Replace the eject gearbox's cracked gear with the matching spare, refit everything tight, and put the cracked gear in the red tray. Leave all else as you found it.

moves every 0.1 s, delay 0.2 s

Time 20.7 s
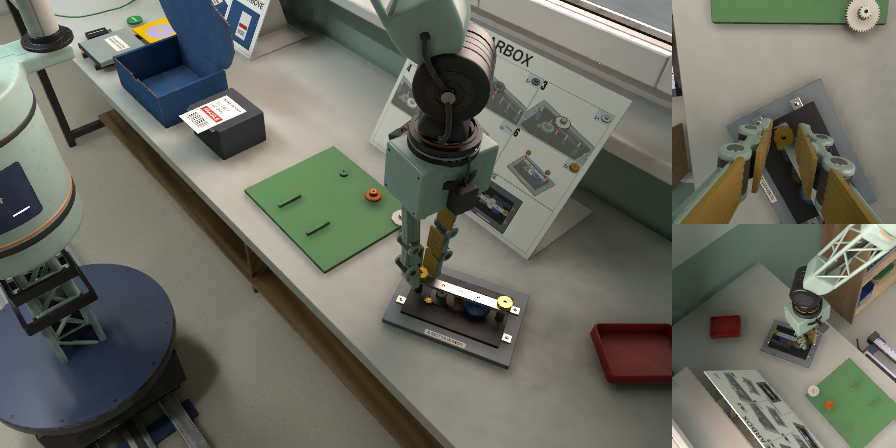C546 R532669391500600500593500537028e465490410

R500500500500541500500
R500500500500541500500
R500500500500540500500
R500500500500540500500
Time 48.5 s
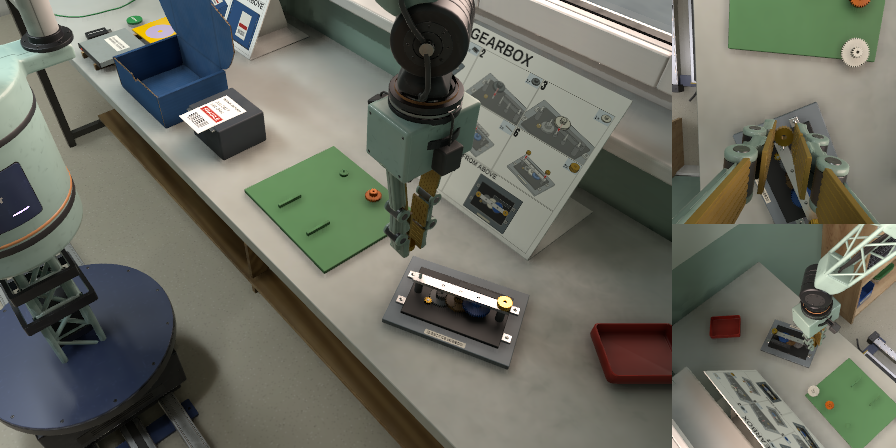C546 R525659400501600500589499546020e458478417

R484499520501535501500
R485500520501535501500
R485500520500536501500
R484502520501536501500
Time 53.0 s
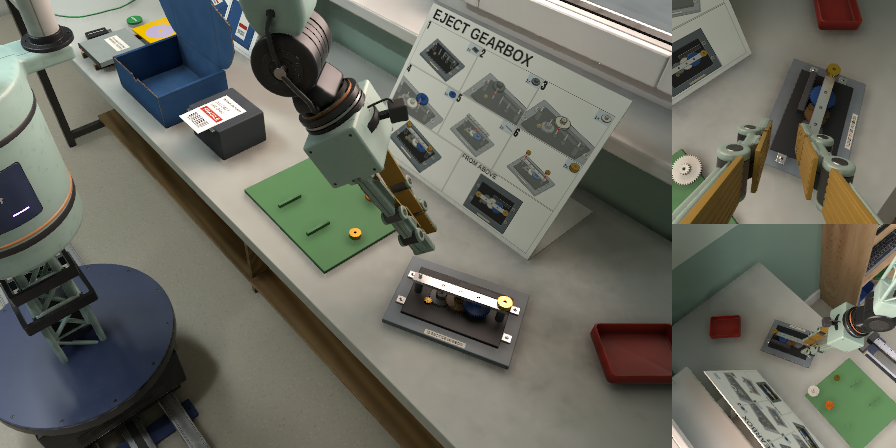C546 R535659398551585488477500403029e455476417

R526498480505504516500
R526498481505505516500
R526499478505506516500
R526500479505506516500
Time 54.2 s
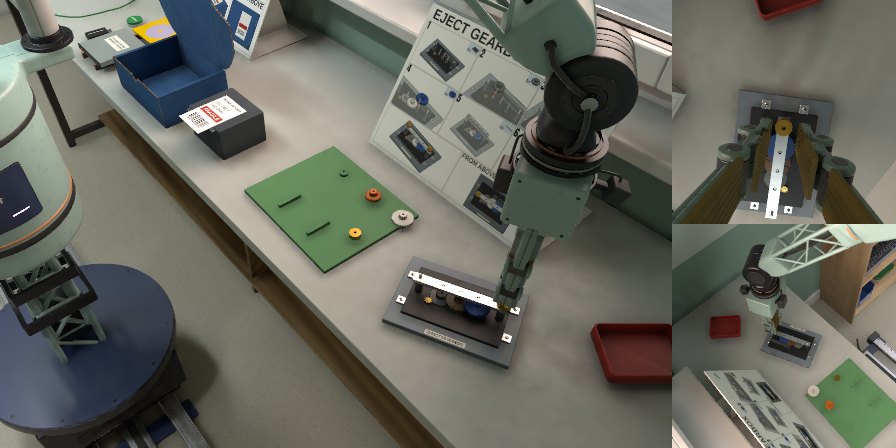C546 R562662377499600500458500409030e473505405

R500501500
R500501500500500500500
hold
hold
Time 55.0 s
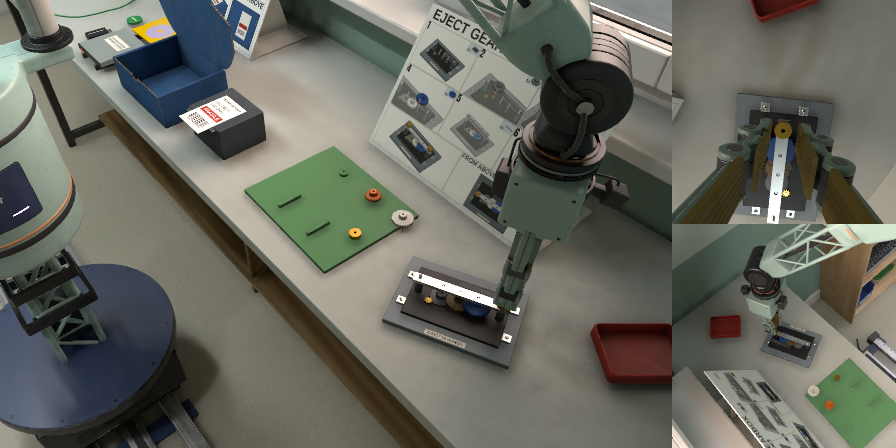C546 R562663377500600500451500413030e473506404

R500504500500514500500
R500505501500514500500
R499505501500514500500
R499505500500513500500
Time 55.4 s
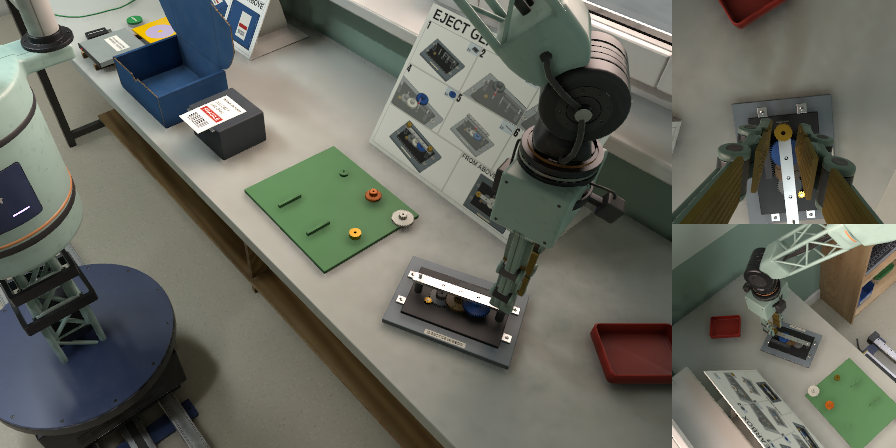C546 R562665377500600500433500425029e474507404

R500506500500508500500
R501507500
R500507500
R500505500500500499500
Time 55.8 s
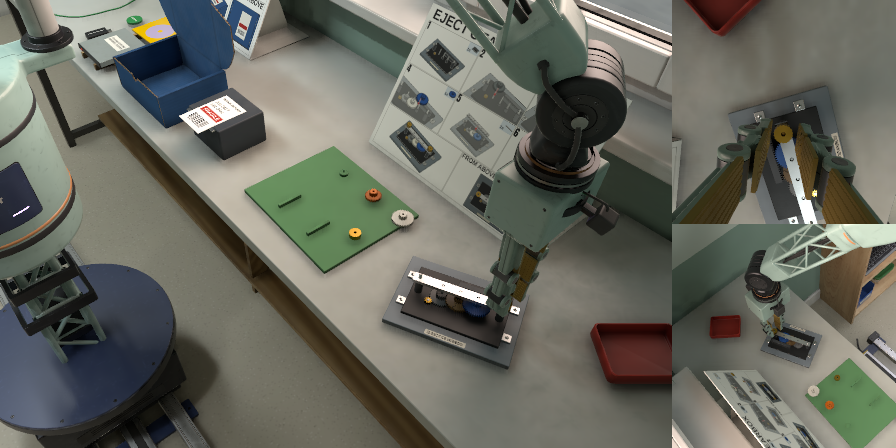C546 R562668377500600500424500435029e475509404

R500503500
hold
hold
R500500500500500500471
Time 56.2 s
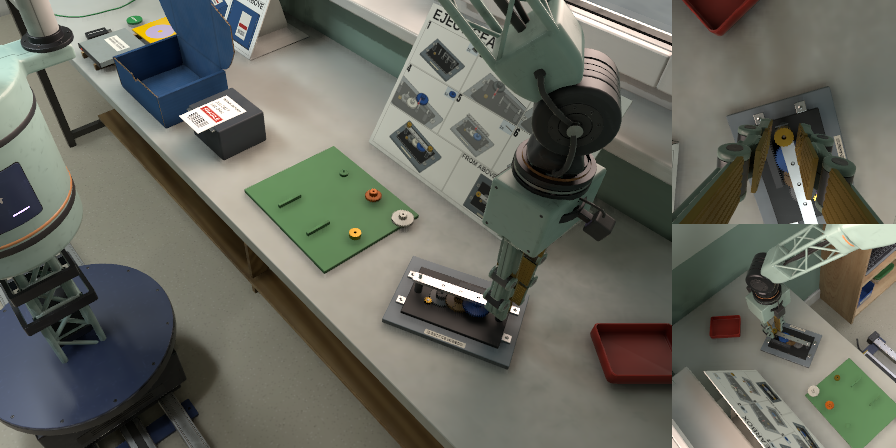C546 R562669377500600500424500435029e475509404

hold
R500500500
hold
hold
hold
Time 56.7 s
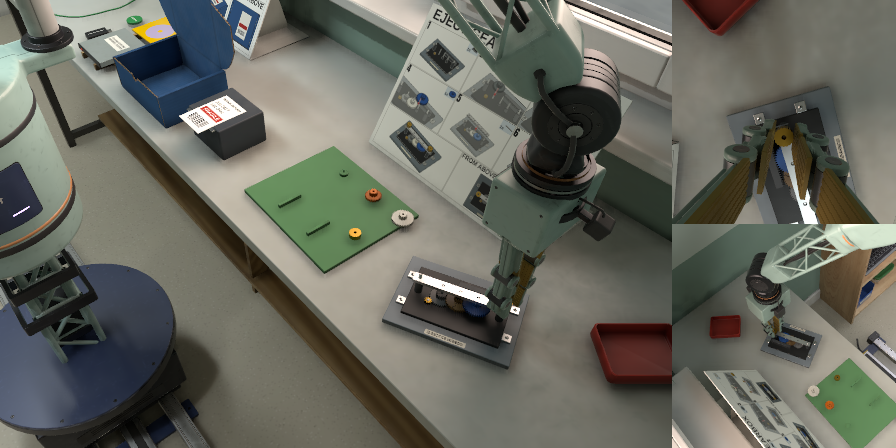C546 R562669377500600500424500435020e475509404

R500500500500483500500
R500500500500466500500
R500500500500459500500
R500500500500459500500
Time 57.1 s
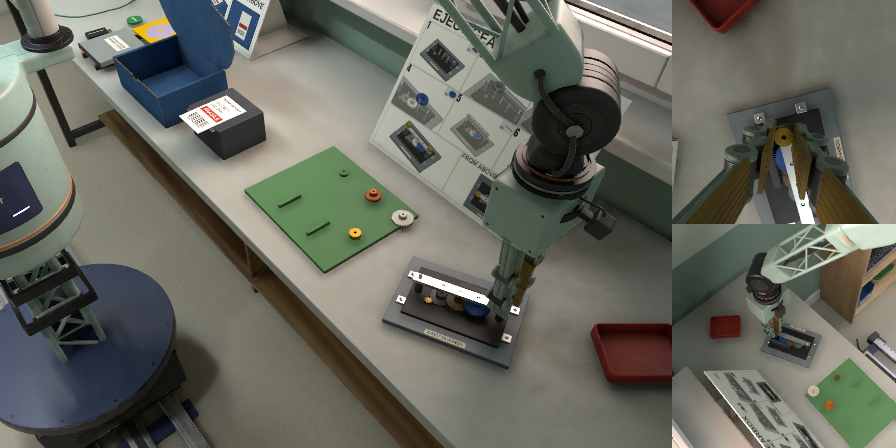C546 R562669377500600500437500422020e475509404

R500500500500460500500
R500500500500460500500
R500500500500460500500
R500500500500460500500
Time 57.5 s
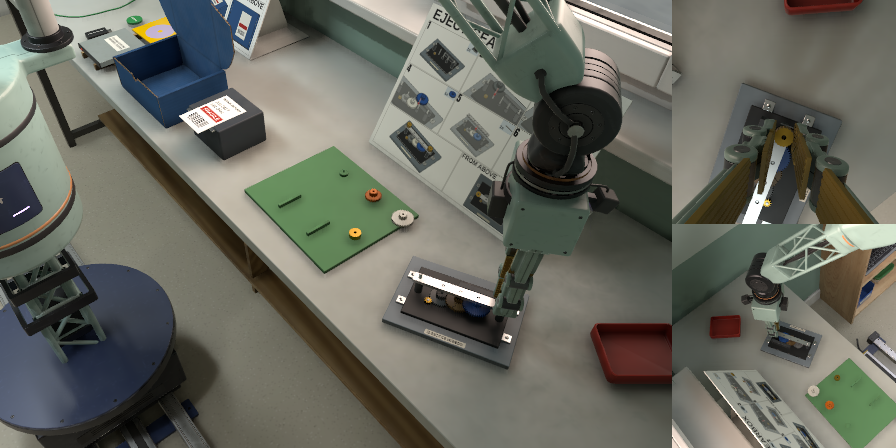C546 R562669377500600500494500400020e475510404

R500500500500460500500
R500500499500460500500
R500500499500460500500
R500500500500460500500
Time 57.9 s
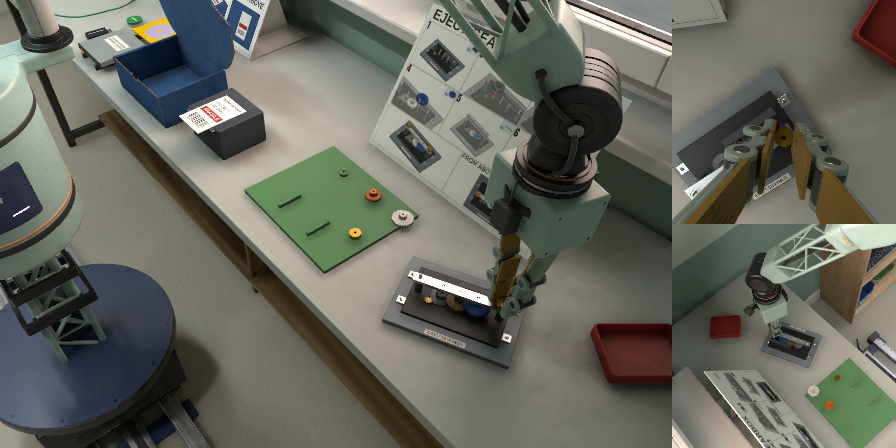C546 R562669377500600500553500415020e475510404

R500500500500460500500
R500500500500460500500
R500500499500460500500
R500500499500460500500
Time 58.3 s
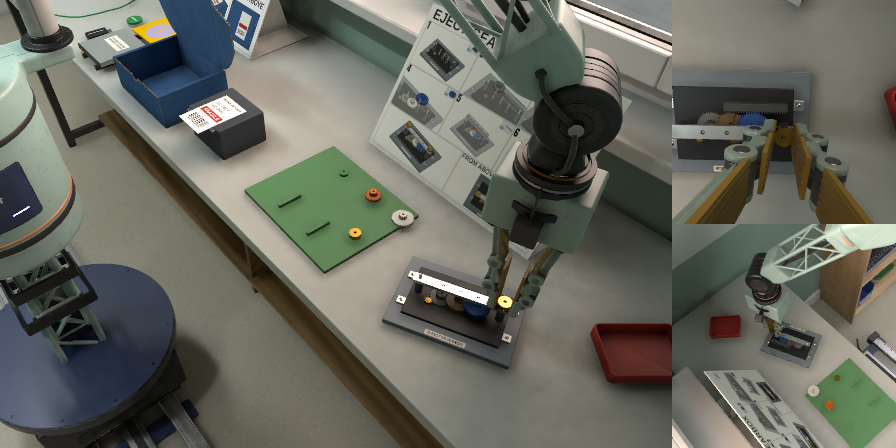C546 R562669377500600500592500462020e475510404

R500500499500460500500
R500500500500460500500
R500500500500460500500
R500500499500460499500
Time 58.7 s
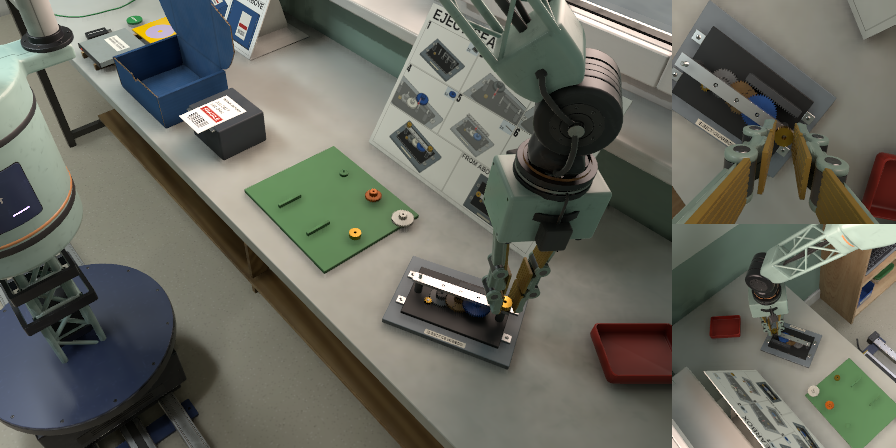C546 R562669377500600500598500522020e475510404

R500500499500460499500
R500500499500460500500
R500500500500469500500
R500500500500486500500
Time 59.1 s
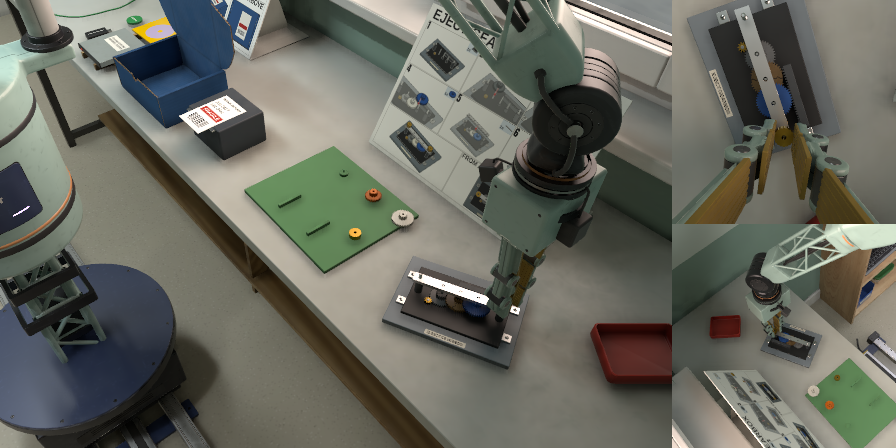C546 R562669377500600500567500574020e475510404

hold
R500500499500500500500
hold
hold
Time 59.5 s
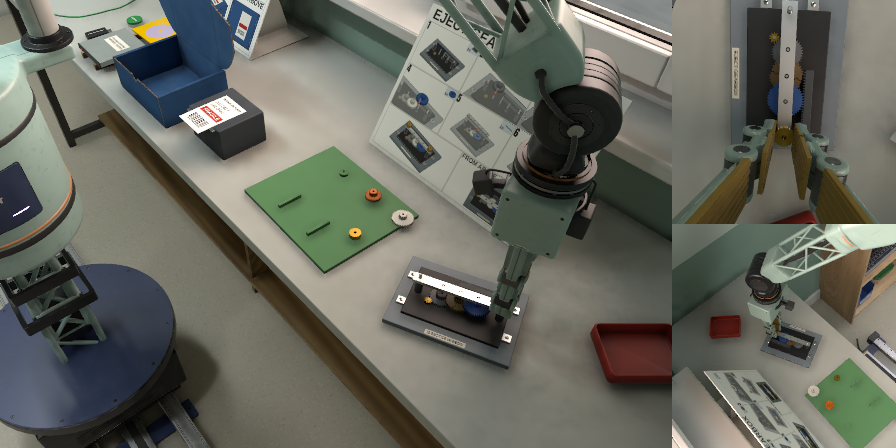C546 R562669377500600500550500586020e475510404

R500500500500500500510
R500500500500500500508
hold
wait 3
R500500500500509500500
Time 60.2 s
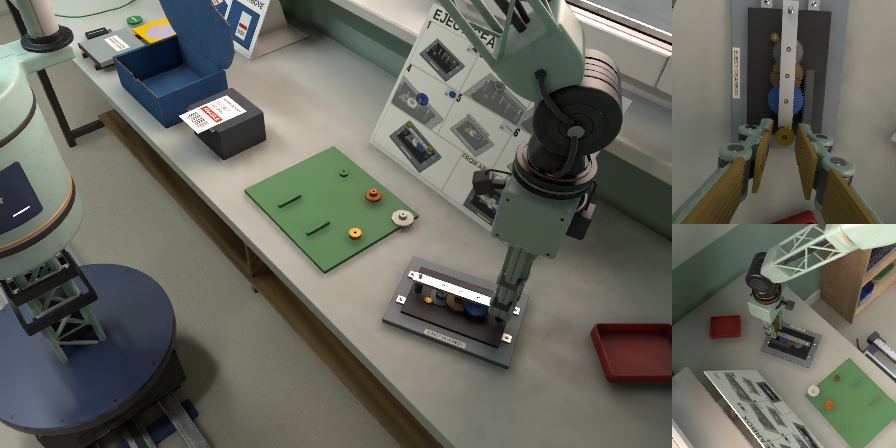C546 R562669377500600500550500586028e475510404

R500500500500525500500
R500500500500537500500
R500500500500541500500
R500500500500541500500
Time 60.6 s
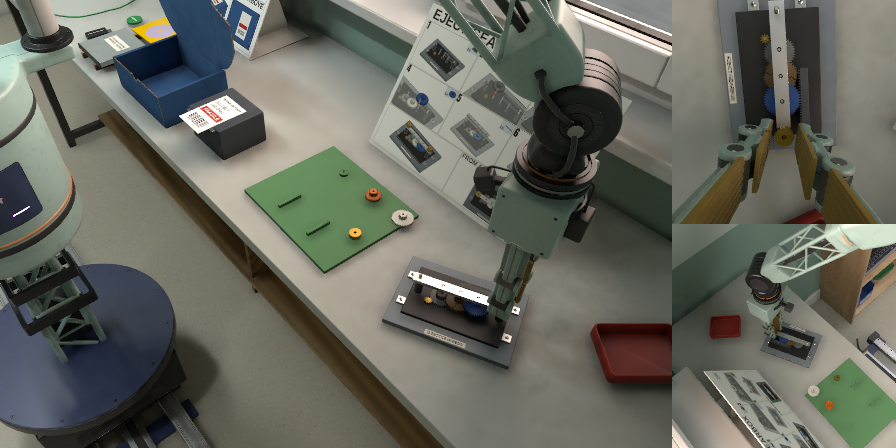C546 R562669377500600500570500571028e475509404

R500500500500540500500
R500500500500540500500
R500500500500540500500
R500500500500541500500
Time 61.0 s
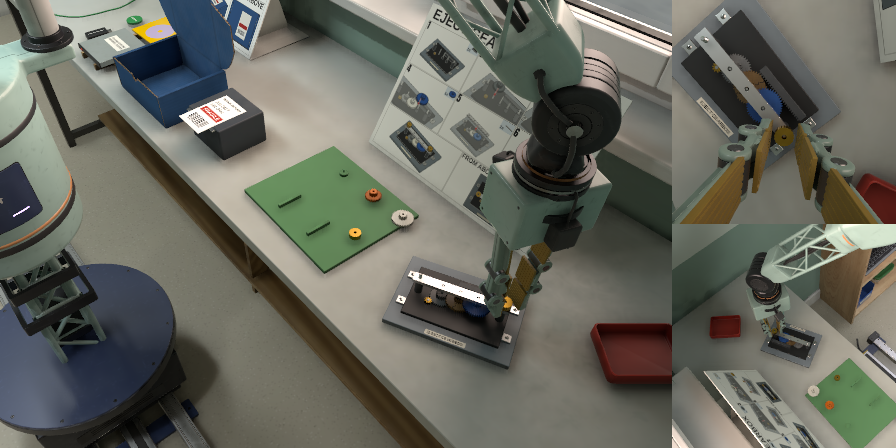C546 R562669377500600500599499517028e475509404

R500500500500541501500
R500500500500540501500
R500500500500540500500
R500499500500540500500
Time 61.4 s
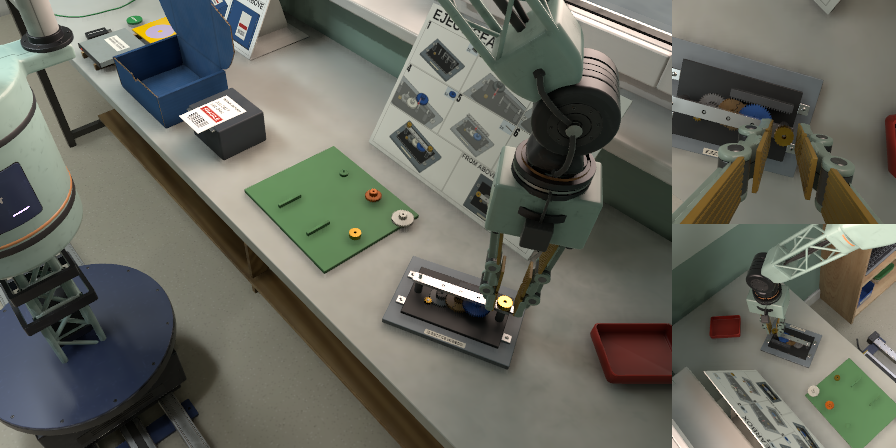C546 R562669377500600500590500456028e475510404

R500499500500540500500
R500500500500540500500
R500500500500540500500
R500500500500541500500
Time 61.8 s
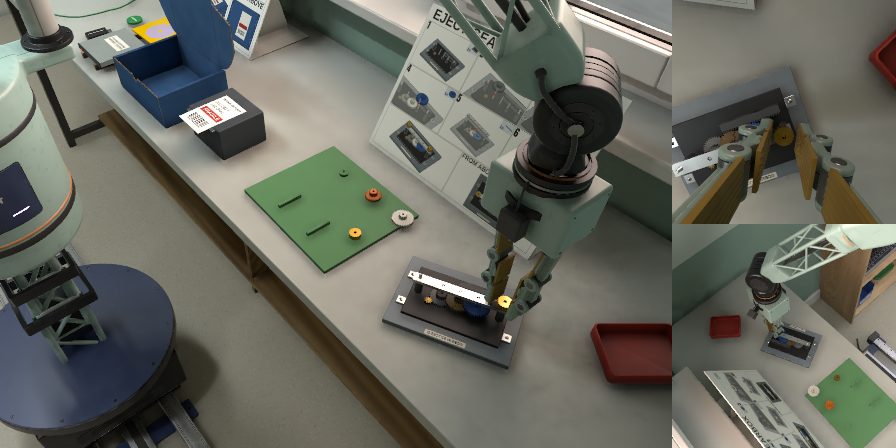C546 R562669377500600500548500412028e475509404

R500501500500540500500
R500500500500540500500
R500500500500540500500
R500500500500540500500
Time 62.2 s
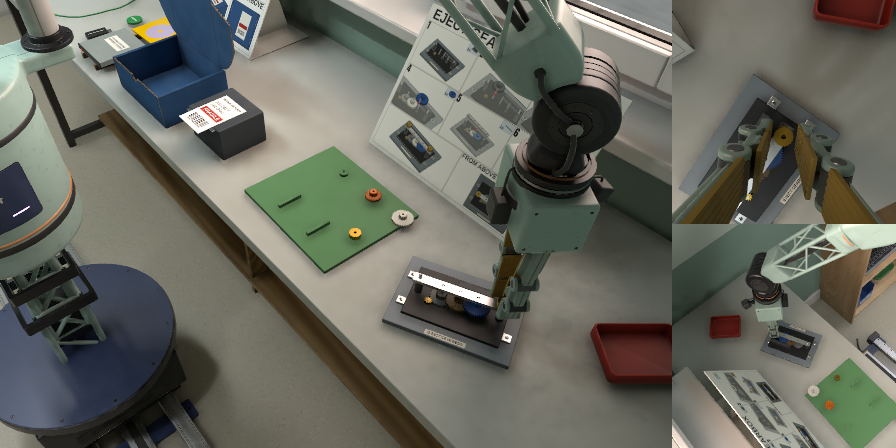C546 R562669377500600500488500401028e475509404

R500500501500540500500
R500500501500540500500
R500500500500540500500
R500500499500540500500
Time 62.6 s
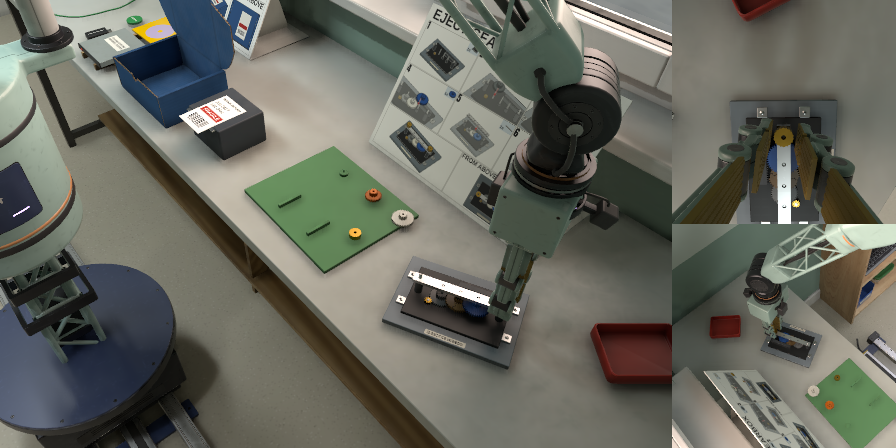C546 R562669377500600500433500426028e475509404

R500500500501540500500
R500500500501541500500
R500500500500540500500
R500500500500540500500
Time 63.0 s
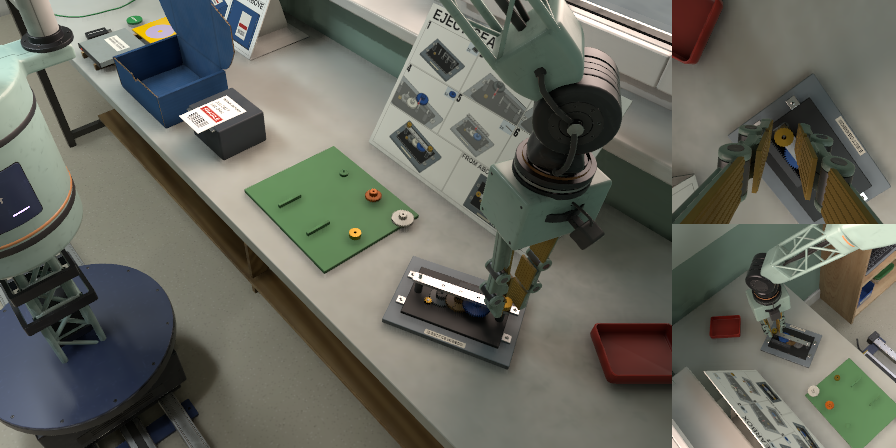C546 R562669377500600500402500479028e475509404

R500500500500540500500
R500500500500540500500
R500500500500540500500
R500500500500540500500
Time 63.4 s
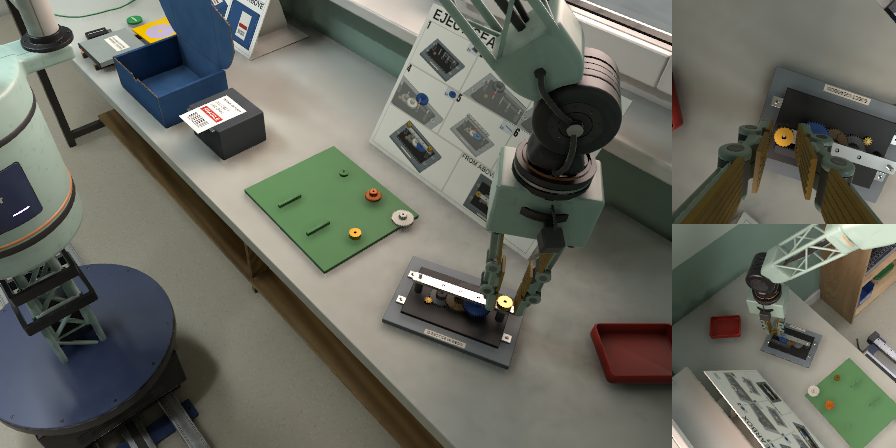C546 R562669377500600500408500540028e475509404

R500500500500540500500
R500500500500540500500
R500500500500540500500
R500500500500540500500
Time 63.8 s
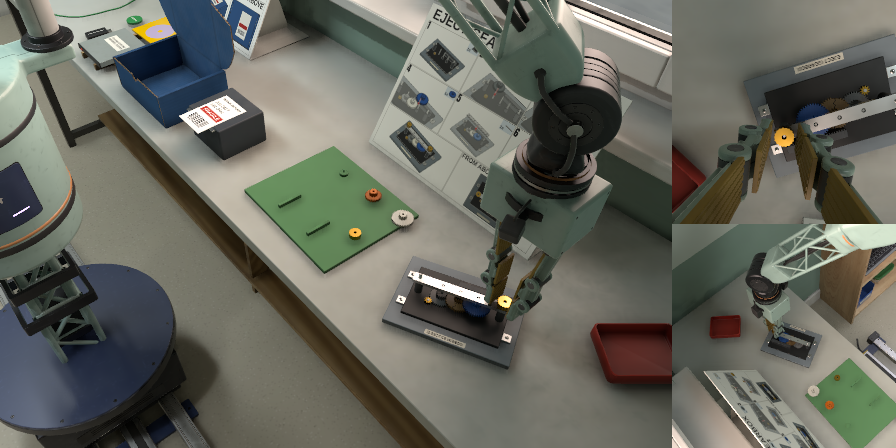C546 R562669377500600500448500586028e475509404

R500500500500538500500
R500500500500523500500
R500500500
hold
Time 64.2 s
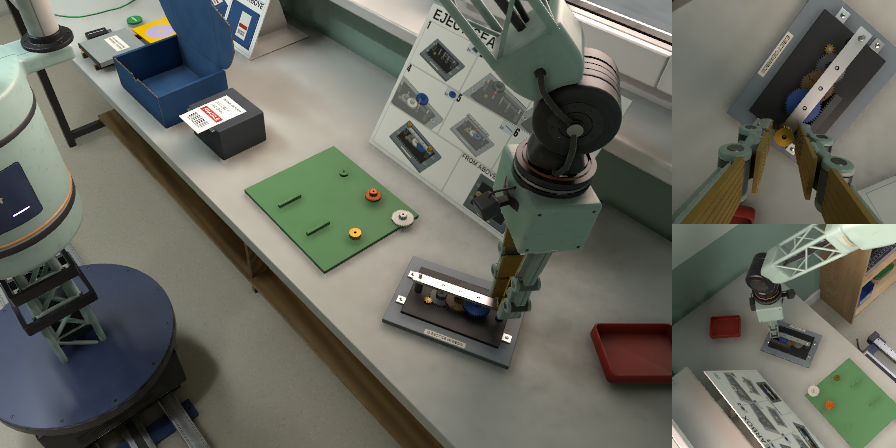C546 R562669377500600500505500600028e475509404

R500500500500500500486
hold
hold
hold
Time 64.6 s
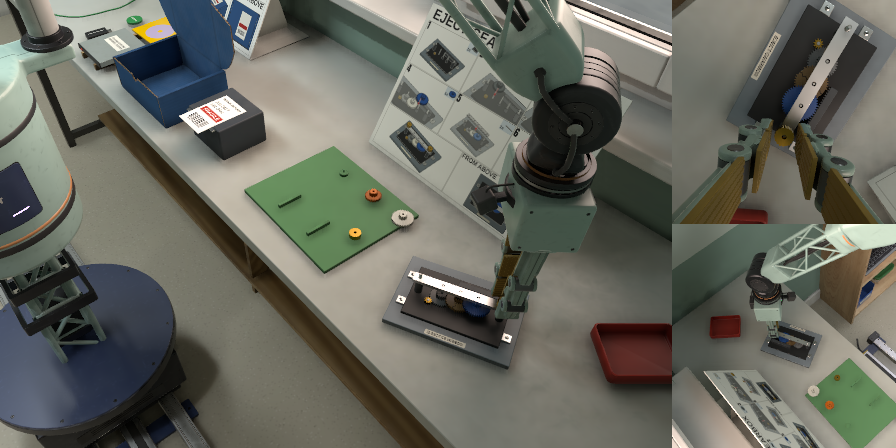C546 R562669377500600500506500600023e475509404

R500500500500497500500
R500500500500482500493
R500500500500467500504
R500500500500461500500
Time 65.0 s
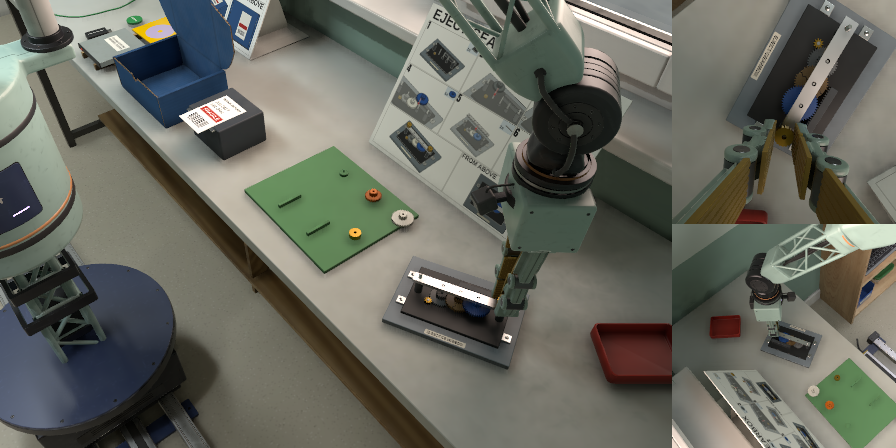C546 R562669377500600500500500600020e475509404

R500500500500460500500
R500500500500460500500
R500500500500460500500
R500500500500460500500
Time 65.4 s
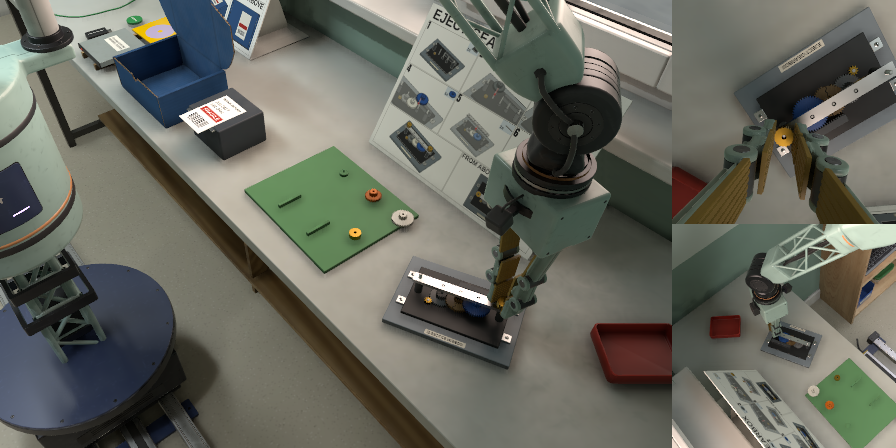C546 R562669377500600500444500583020e475509404

R500500500500460500500
R500500500500460500500
R500500500500460500500
R500500500500459500500
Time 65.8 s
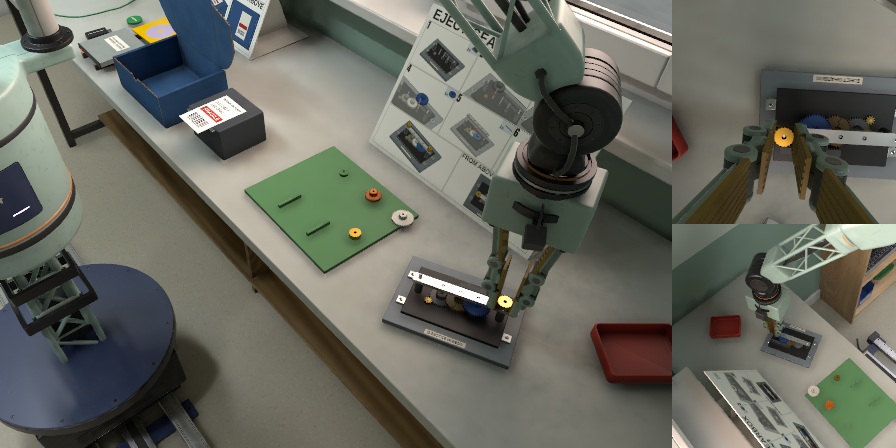C546 R562669377500600500406500535020e475510404

R500500500500459500500
R500500500500460500500
R500500500500460500500
R500500500500460500500
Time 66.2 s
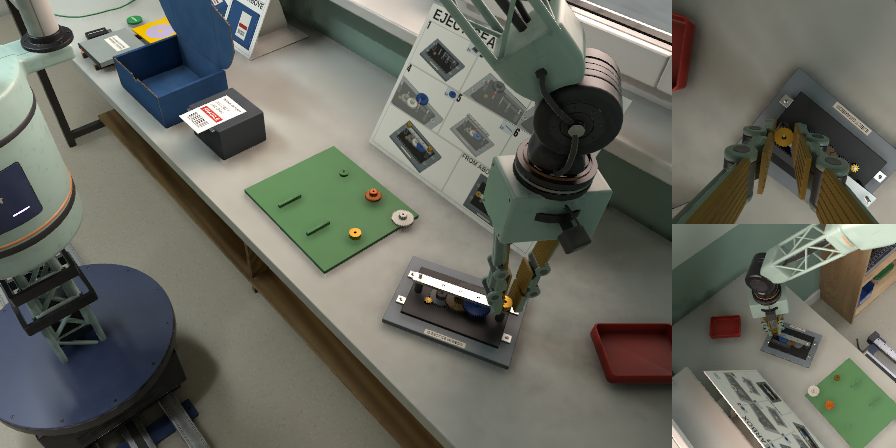C546 R562669377500600500404500474020e475510404

R500500500500460499500
R500500500500460499500
R500500500500460500500
R500499500500460501500
